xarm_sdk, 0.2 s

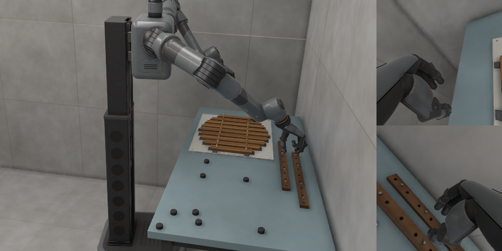R 650 -256 100, -1 1 -100, 99 11 0, 38, tips 17 20 123, 26 74 125, 6 74 125, -13 40 67. L 432 432 163, 0 -1 -100, -87 -50 1, 40, tips 17 -18 124, 26 -75 124, 6 -75 125, -13 -40 66. Base. Camera 188 -1777 814, 1 93 -38, 100 0 4
right.set_servo_cartesian([649.9, -255.9, 100.0, -179.7, -0.5, 96.0])
right.set_gripper_position(333)
right.move_thumb(16.7, 20.0, 123.3)
right.move_index(26.0, 74.3, 124.7)
right.move_middle(5.6, 73.8, 124.5)
right.move_ring(-13.1, 40.2, 66.8)
left.set_servo_cartesian([431.6, 432.2, 163.4, 179.7, -0.1, -59.9])
left.set_gripper_position(358)
left.move_thumb(16.5, -18.2, 123.7)
left.move_index(26.1, -75.1, 124.3)
left.move_middle(5.6, -75.0, 124.6)
left.move_ring(-13.1, -40.1, 66.4)
base.move(0.0, 0.0, 0.0)

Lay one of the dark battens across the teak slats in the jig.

right.set_servo_cartesian([669.8, -294.4, 72.8, -180.1, 0.2, 86.0])
right.set_gripper_position(334)
right.move_thumb(16.6, 19.7, 123.3)
right.move_index(26.1, 74.2, 124.8)
right.move_middle(5.6, 73.9, 124.6)
right.move_ring(-13.1, 39.9, 67.2)
left.set_servo_cartesian([431.9, 432.9, 163.5, 179.6, -0.2, -59.8])
left.set_gripper_position(351)
left.move_thumb(16.5, -18.4, 123.6)
left.move_index(26.0, -75.2, 124.3)
left.move_middle(5.6, -75.6, 124.6)
left.move_ring(-13.1, -40.1, 66.5)
base.move(-0.1, 0.0, 0.0)
